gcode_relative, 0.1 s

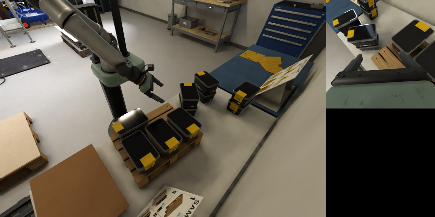R 483 36 988, 42 58 -69, 76 -64 -8, 110. Base. Camera 921 -353 1484, -51 47 -73, 68 74 0

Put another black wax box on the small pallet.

G91 G1 X0.8 Y23.2 Z0.1 A0.1 B0.3 C-3.9 S110.0
